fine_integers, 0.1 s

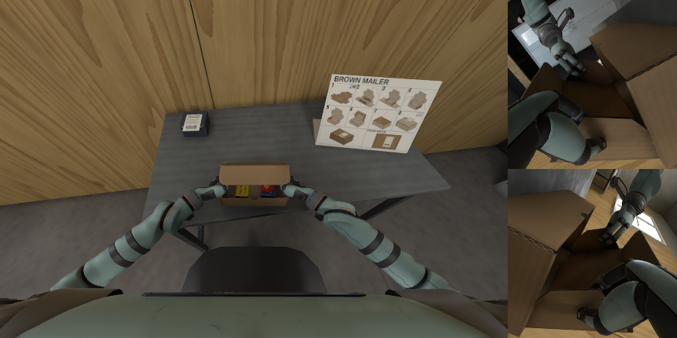R 398 -109 932, 95 14 -27, -9 98 18, 0, tips 13 33 103, 19 43 103, 4 46 104. L 397 106 931, 95 -14 -26, 9 98 -18, 0, tips 13 -36 102, 16 -46 104, 4 -48 104. Base. Head 0 53. Camera 96 0 1424, 55 0 -83, 0 -100 0
39769,-10862,93173,421,18467,2368,0,1322,3328,10304,1918,4318,10342,368,4616,10377,39749,10619,93119,-416,18443,-2349,0,1280,-3553,10241,1642,-4572,10375,402,-4792,10355,0,0,0,13,9200

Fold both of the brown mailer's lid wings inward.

39230,-11143,91316,495,17144,2409,0,1497,4542,9820,1712,3334,9859,372,4490,10320,39301,10886,91281,-539,17104,-2363,4,1437,-4761,9716,1656,-3723,10016,405,-4673,10271,-2,-8,0,-3,9200
